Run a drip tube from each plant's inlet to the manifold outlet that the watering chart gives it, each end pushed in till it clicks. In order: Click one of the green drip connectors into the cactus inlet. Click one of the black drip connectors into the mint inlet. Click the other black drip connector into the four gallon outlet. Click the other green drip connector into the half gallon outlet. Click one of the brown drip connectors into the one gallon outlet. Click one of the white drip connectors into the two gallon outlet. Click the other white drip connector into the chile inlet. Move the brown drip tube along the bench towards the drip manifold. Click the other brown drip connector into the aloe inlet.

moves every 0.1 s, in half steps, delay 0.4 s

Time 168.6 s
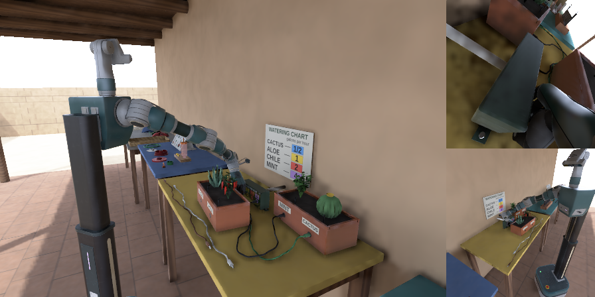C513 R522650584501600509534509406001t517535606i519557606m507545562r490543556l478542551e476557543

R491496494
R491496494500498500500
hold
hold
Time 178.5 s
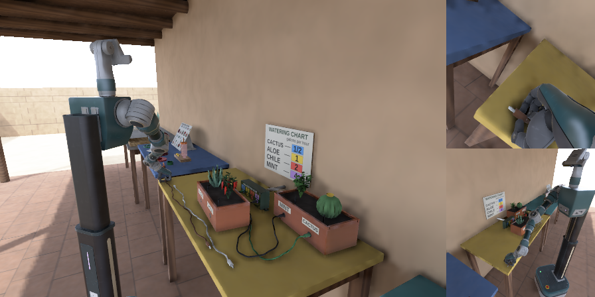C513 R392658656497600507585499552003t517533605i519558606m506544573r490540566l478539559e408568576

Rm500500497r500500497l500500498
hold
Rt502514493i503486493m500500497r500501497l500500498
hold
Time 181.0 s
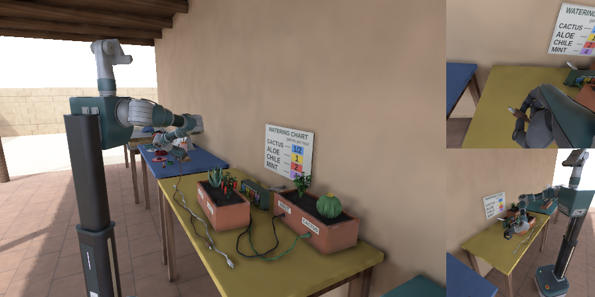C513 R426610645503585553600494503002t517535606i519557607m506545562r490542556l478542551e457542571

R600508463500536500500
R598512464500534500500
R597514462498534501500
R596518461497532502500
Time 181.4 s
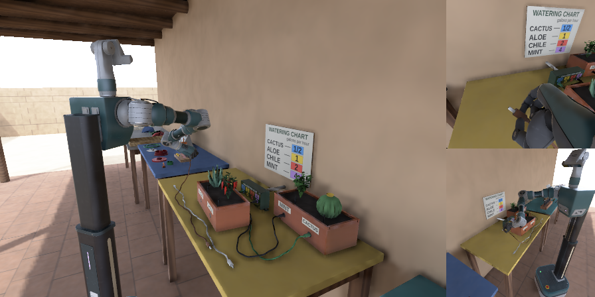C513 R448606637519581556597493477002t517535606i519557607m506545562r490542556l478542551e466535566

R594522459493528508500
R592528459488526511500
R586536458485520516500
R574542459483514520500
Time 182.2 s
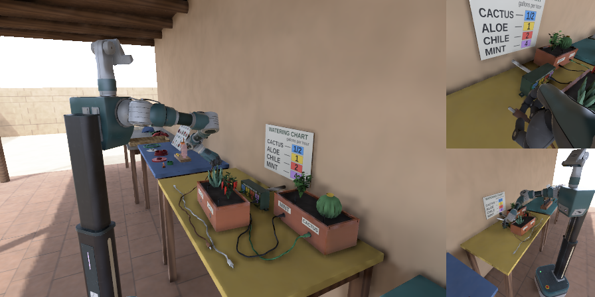C513 R488616621530588536580498440002t517535606i519557607m506545562r490542556l478542551e478537551

R541546464479496526500
R540546457479496526500
R540544440485500524500
R535540424493506518500
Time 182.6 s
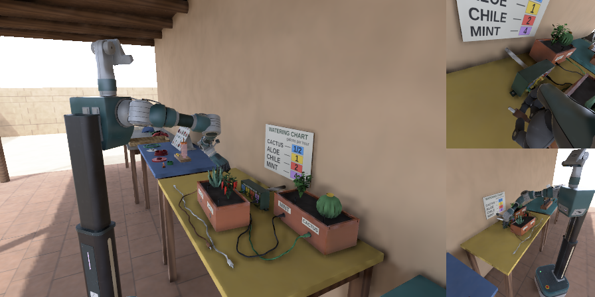C513 R499626613513597520579502438002t517535606i519557607m506545562r490542556l478542551e481540546

R533534410500510513500
R535532406502512513500
R537528412505516514500
R534526419506518511500i503486490r500501500
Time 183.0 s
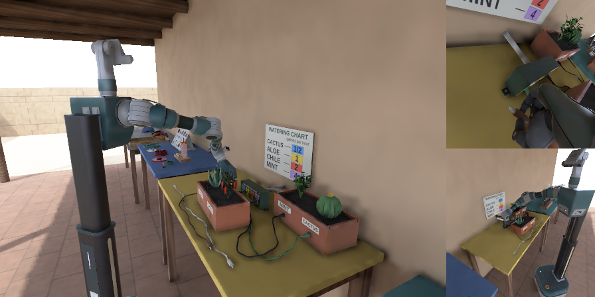C513 R507636602495600508578509438002t517535606i519557607m506545562r490542556l478542551e481543543

R526524428506518508500
R519520436506518505500
R514518445505518504500
R511514454505518504500
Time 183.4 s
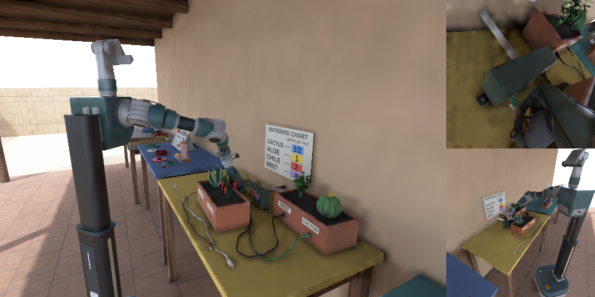C513 R515643584487599511570517431002t520534606i518557608m506545562r490542556l478542551e487544530

R506510468504512502500
R501504484503506500500
hold
hold
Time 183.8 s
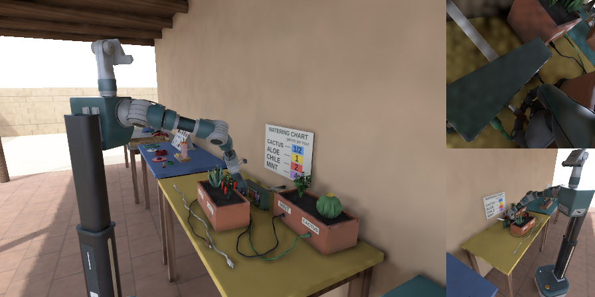C513 R519648572485597517559523423002t519534606i519557607m506545562r490543556l478542551e489545521

hold
hold
hold
hold
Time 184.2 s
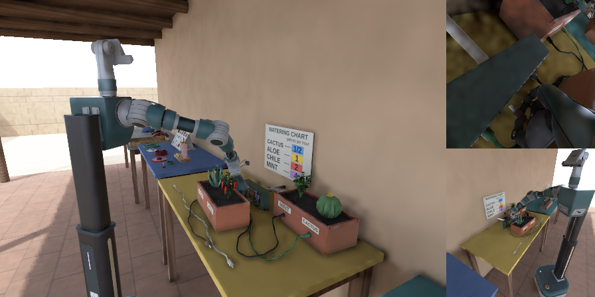C513 R520649569485597519556524421002t519534606i519557607m506545562r490543556l478542551e490545518

hold
R497498502500504500500
R499498506500510500500
R500500507500512500500
R500500507500512500500
R500500507500512500500
R501500504500510500500
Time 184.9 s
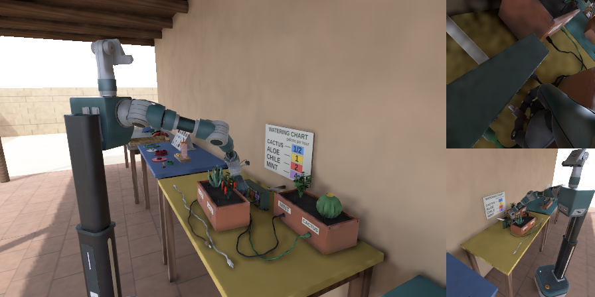C513 R520649570485597519554524419002t519534606i519557607m506545562r490543556l478542551e489545518

R500500503500506500500
hold
hold
hold
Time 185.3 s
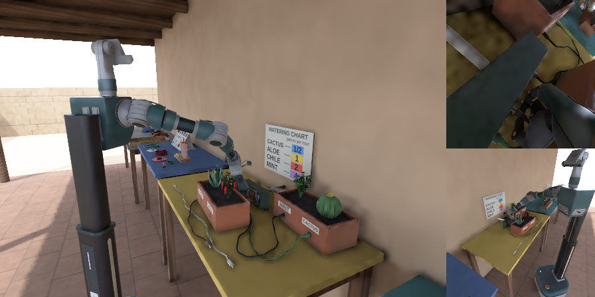C513 R521649571487597520547524415002t518534606i519557607m506545562r490543556l478542551e488546521

R500498500
R504498502
R505498504
R507498502
R504502499
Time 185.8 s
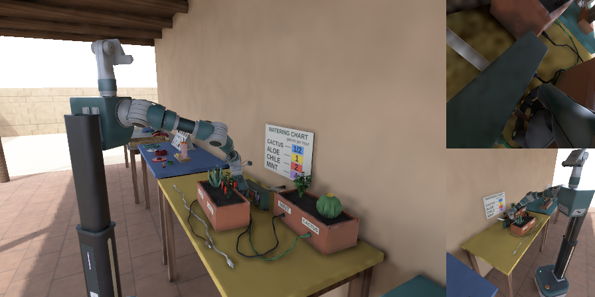C513 R521650572487597521545524414002t518534606i519557607m506545562r490543556l478542551e488547522

R502504499
R497500502
R495492506
R497488502
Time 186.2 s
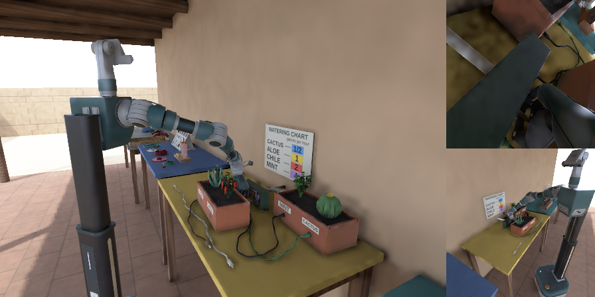C513 R523650572487597521545524414002t518534606i519557607m506545562r490543556l478542551e488547523

R500488497
R501494492
R503502490
R501508494
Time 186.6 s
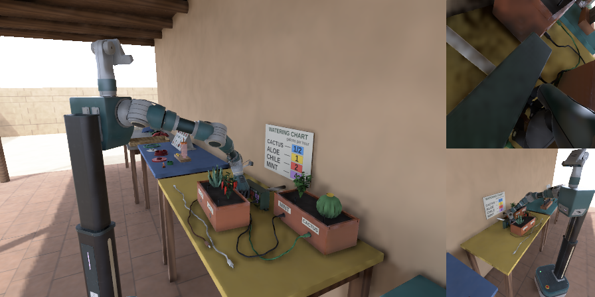C513 R523650573487597521545524414002t518534606i519557607m506545562r490543556l478542551e487548524

R498508501
R495500504
R497494502
R497492502
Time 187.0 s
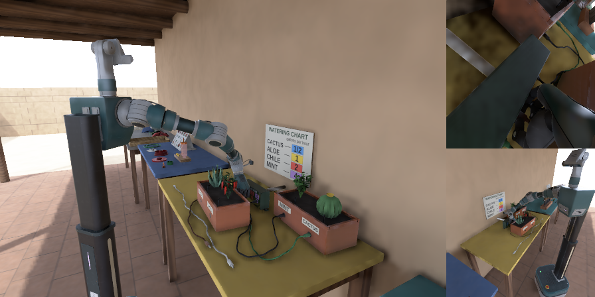C513 R524649572487597521545524414002t517534606i519557607m506545562r490543556l478542551e488547523

hold
hold
hold
R500498500504500495500t501515491i502486492
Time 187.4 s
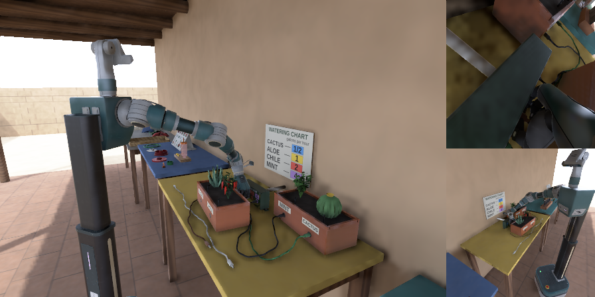C513 R524650572487597521545524414002t518534606i519557606m506545562r490543556l478542551e487548524

R502500499506500491500
R504498499
R507498502500502497500
R508498504
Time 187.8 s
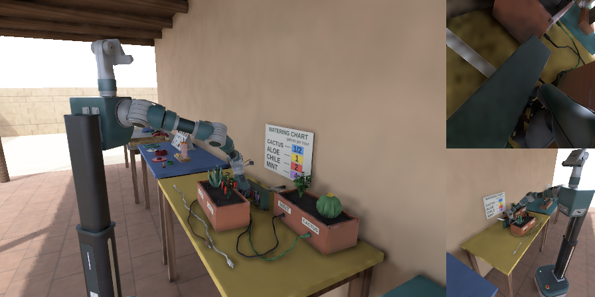C513 R524649573488597521545524414002t518534606i519557607m506545562r490543556l478542551e487548524

R508498504
R504498502500502500500
hold
hold
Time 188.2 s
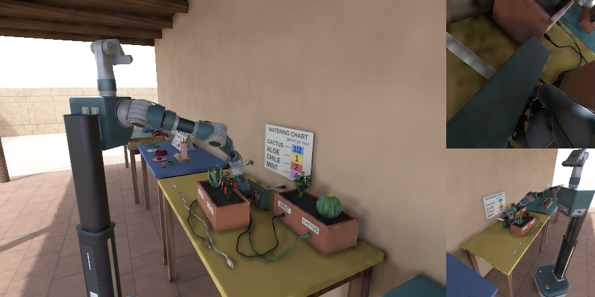C513 R525650573491597523545524414001t517535605i519557607m506545562r490543556l478542551e488547523

R510496503498500504500
R514496505496498508500
R511496504500492503500
R510498503504488492500
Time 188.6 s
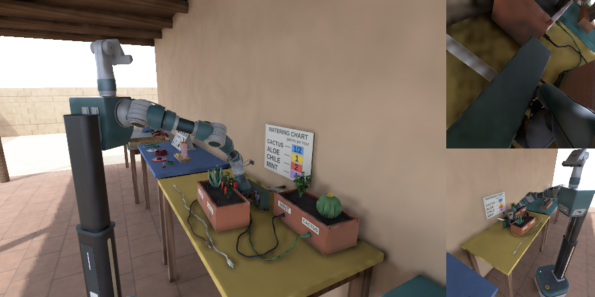C513 R526650573492597523544524413001t517535605i519557607m506545562r490543556l478542551e487548524

R507498502508498484500t504514492i503485490
R506498505508510484500
R508498507504518495500
R508496507499516506500
